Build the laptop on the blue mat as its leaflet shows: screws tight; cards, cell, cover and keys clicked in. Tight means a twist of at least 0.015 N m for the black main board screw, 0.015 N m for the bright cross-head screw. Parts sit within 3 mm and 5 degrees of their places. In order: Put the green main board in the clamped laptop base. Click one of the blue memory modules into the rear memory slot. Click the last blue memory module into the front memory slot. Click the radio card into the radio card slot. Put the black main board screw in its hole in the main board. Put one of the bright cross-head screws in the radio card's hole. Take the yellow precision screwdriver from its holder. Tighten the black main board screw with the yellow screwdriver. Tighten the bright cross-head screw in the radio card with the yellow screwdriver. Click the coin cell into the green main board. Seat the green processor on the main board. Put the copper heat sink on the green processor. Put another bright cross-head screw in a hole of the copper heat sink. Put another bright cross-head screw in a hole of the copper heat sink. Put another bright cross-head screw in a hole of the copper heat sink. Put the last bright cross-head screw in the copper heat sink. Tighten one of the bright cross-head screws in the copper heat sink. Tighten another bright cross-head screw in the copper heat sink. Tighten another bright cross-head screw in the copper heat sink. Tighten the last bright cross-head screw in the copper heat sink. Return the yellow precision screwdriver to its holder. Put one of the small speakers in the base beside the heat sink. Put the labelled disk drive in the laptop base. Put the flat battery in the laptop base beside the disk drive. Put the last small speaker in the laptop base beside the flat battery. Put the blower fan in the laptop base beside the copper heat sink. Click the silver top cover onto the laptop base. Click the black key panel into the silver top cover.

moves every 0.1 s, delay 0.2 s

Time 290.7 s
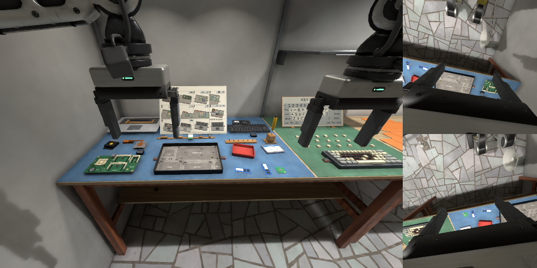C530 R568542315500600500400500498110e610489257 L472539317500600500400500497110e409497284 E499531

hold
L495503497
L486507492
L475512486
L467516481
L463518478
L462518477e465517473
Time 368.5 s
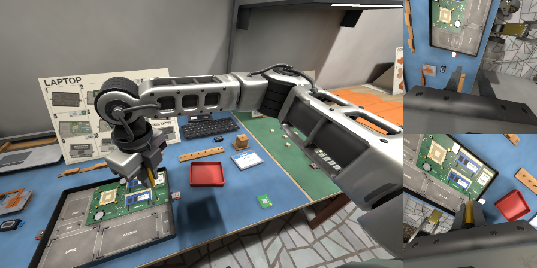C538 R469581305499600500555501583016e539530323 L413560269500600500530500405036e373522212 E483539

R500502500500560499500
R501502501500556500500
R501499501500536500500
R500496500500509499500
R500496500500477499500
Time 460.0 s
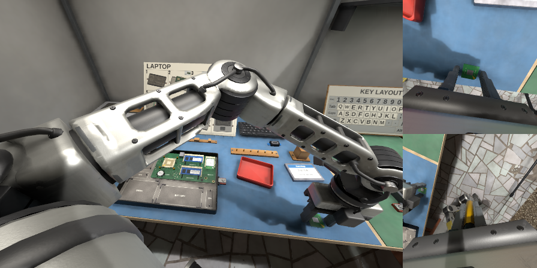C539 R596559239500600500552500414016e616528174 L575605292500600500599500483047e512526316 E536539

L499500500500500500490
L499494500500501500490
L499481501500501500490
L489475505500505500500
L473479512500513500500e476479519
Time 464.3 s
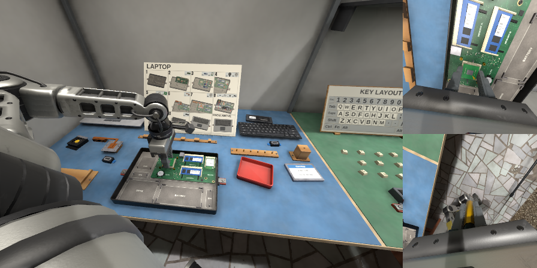C539 R596559239500600500552500414016e616528174 L471602339501600500491500400035e403531318 E536539

L500493500
L500484500
L500482500
L500485500
L500491500
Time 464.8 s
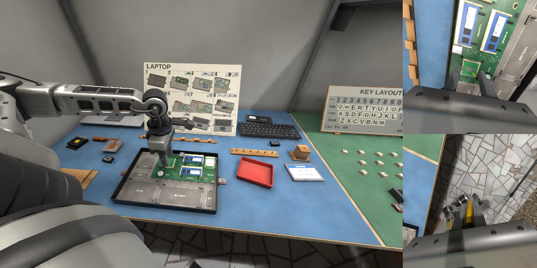C539 R596559239500600500552500414016e616528174 L471598339501600500491500400041e403531317 E536539

L500496500
hold
hold
L490501504500493500531
L478500508500484500500
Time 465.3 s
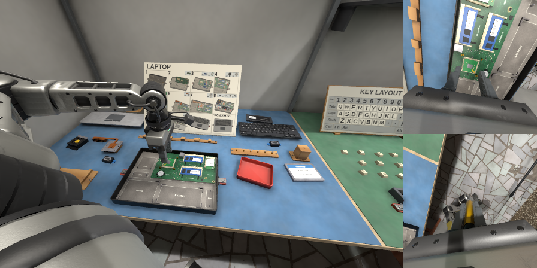C539 R596559239500600500552500414016e616528174 L471594339501600500491500400041e402531317 E536539

L467500511500476500500
L461500514500471500500
L457500516500468500500
L456499516500467500500e486515474
L456500515500468501500e489514477
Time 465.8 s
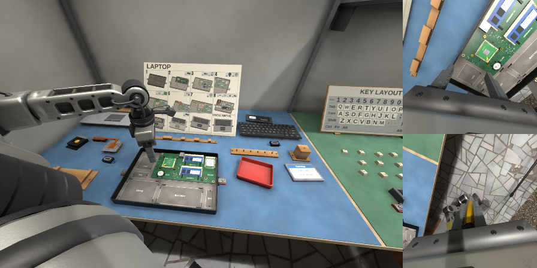C539 R596559239500600500552500414016e616528174 L458594343501600500524500403072e395536307 E536539

L457500515500468501500e492512481
L456500516500468500500e494508484
L456499516500468500500e495507486
L457500515500468501500e497506490
L458499515500469501500e498504493
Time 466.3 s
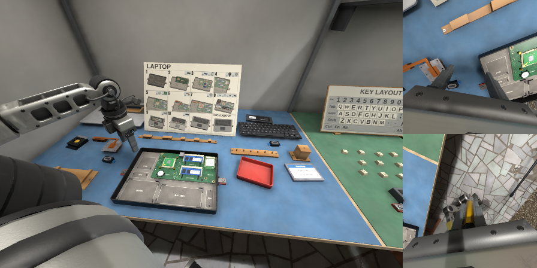C539 R596559239500600500552500414016e616528174 L431594353501600500579499439072e389543295 E536539

L462500514500472500500e499502496
L469501511500477500500e499501497
L480506508500485501500e500501500
L491510504500493501500
L497507502
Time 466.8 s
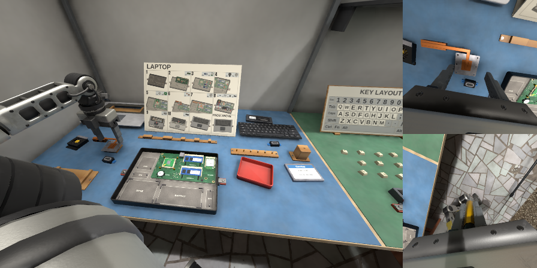C539 R596560239500600500552500415016e616528174 L413594359501600500599499483072e388545292 E536539

hold
hold
hold
L501507499
L501514498
L500515499
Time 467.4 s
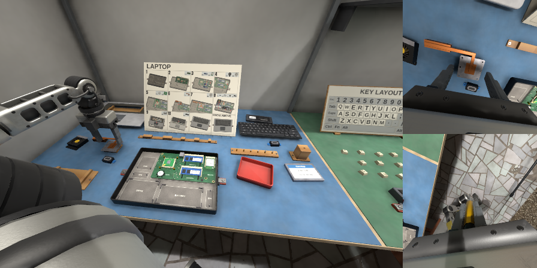C539 R596559239500600500552500414016e616528174 L410597360500600500599500489072e388545292 E536539

L500511499
L500506500
L500502500
hold
hold
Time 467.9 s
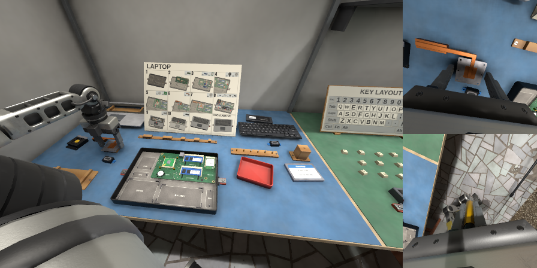C539 R596559239500600500552500414016e616528174 L410603360500600500599500489072e388545291 E536539

L500500500500499500460
L500500500500499500460
L500500500500500500460
L500500500500500500490
L501494499500500500490
L503484499500500500490
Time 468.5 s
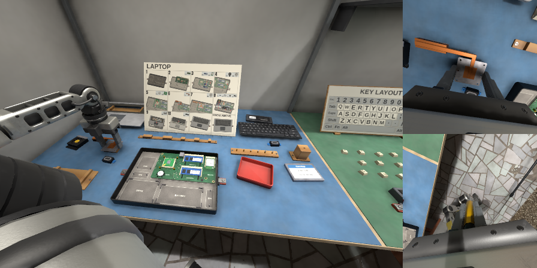C539 R596559239500600500552500414016e616528174 L410603360500600500599500490059e388545291 E536539

L514481495e500502499
L532486489e501502502
L543493485e502500505
L547496484e503496509
L548497483e504494512
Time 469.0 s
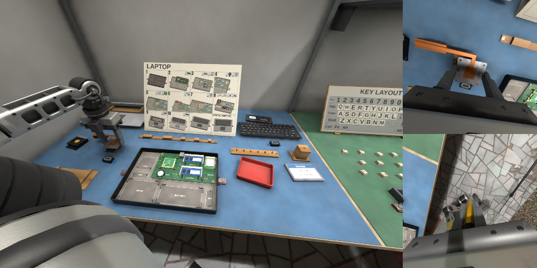C539 R596559239500600500552500414016e616528174 L417596357500600500600500490059e388545291 E536539

L548498483e506493516
L548498483
L548497484
L547498483
L547497484
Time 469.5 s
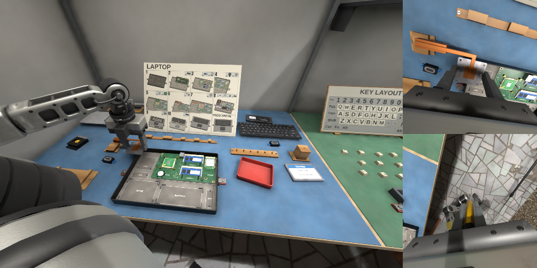C539 R596560239500600500552500414016e616528174 L443595349500600500599500490059e391542299 E536539

L544498485
L538499487
L526502490
L514507495
L505508498
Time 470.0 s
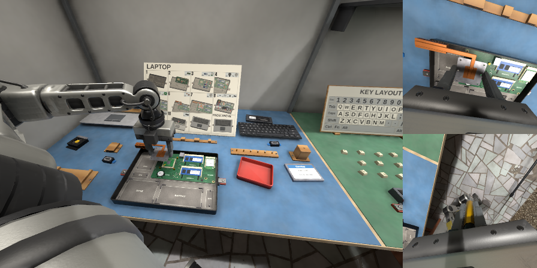C539 R596560239500600500552500414016e616528174 L467594340500600500599500490059e400532314 E536539

L501504500
hold
hold
hold
L501508500
L501515500
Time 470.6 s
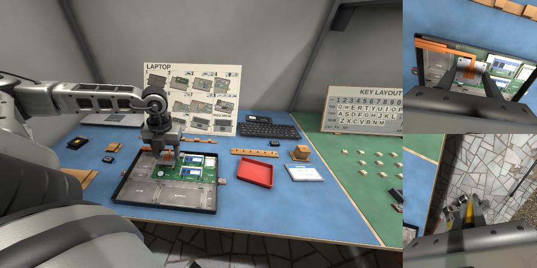C539 R596560239500600500552500414016e616528174 L471597339500600500599500490059e403531317 E536539

L500514500500499500500
L500510500
hold
hold
L500501500500500500510
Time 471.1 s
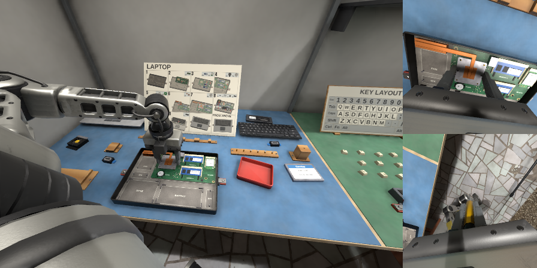C538 R596560239500600500552500414016e616528174 L471602339500600500600500491059e404531318 E536539

L500501500500500500508
hold
hold
L500498500
L500490500
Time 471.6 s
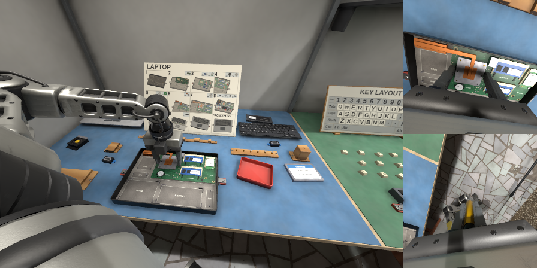C539 R596560239500600500552500414016e616528174 L471603339500600500600500491067e404531318 E536539

L500482500
L500482500
L500486500
L500492500
hold
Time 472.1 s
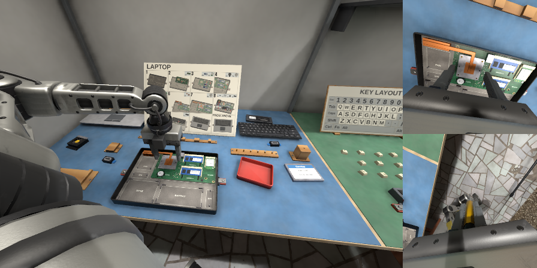C539 R596560239500600500552500414016e616528174 L471596339500600500600500491067e403531317 E536539

hold
hold
L513501502500508500460
L528501505500517500460
L542501508500525500468
L550501510500529500500
